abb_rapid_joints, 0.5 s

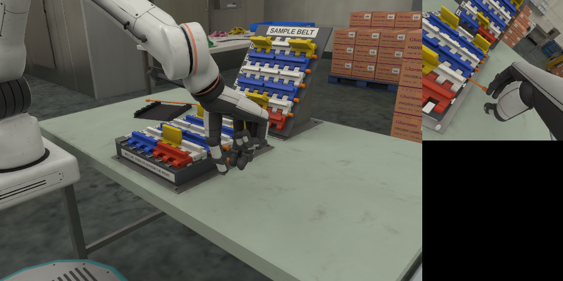R joints 72 24 97 27 64 -114, 359 -509 60, -1 -1 -100, 100 -1 -1, 21, tips 21 45 177, 34 87 178, 9 87 178, -14 57 94, -31 56 84. Torso joints 406. Base. Camera -164 -1003 402, 64 68 -37, 72 -69 -3
MoveAbsJ [72.4,24.1,97.2,26.7,63.6,-114.1], vmax, fine, tool0;
g_MoveTo 20.7;
Set_thumb [21.4,45.0,176.6];
Set_index [33.5,86.6,178.0];
Set_middle [9.2,87.4,177.5];
Set_ring [-14.0,57.1,93.8];
Set_little [-30.7,55.7,84.2];
Set_torso [406.4];
Set_base [0.0,0.0,0.0];

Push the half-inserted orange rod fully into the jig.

MoveAbsJ [70.7,17.8,106.5,29.2,60.7,-114.4], vmax, fine, tool0;
g_MoveTo 21.3;
Set_thumb [21.4,45.2,176.6];
Set_index [33.7,87.9,177.4];
Set_middle [9.2,87.0,177.7];
Set_ring [-14.0,57.1,93.9];
Set_little [-30.4,55.7,84.3];
Set_base [0.0,-0.1,0.0];
